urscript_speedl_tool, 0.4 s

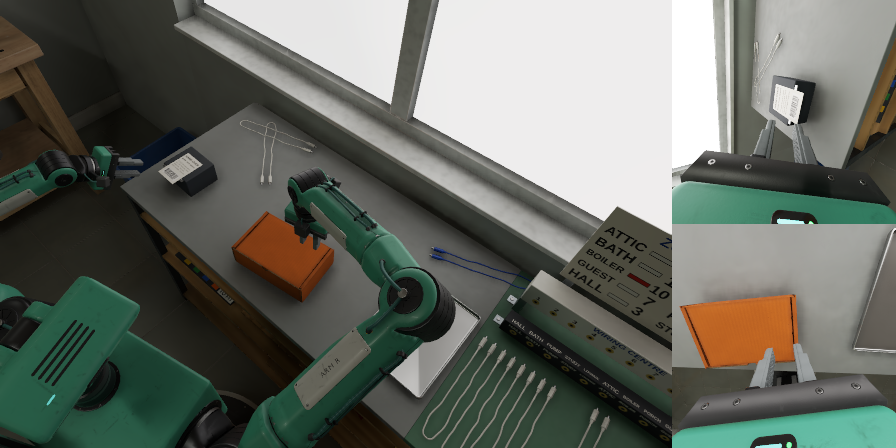R -34 908 613, 0 100 0, 88 0 -47, 28. L -540 921 864, 58 57 58, -40 82 -40, 26. Base. Camera 1888, 3 80 59, 100 -4 0

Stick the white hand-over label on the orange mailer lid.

speedl(in_tool([-0.006, -0.002, -0.001, -0.03, 0.00, 0.10]), a=5) # right
rq_move(190) # right
speedl(in_tool([0.000, 0.000, 0.000, 0.00, 0.00, 0.00]), a=5) # left
rq_move(195) # left
set_base([0.000, 0.000, 0.000])
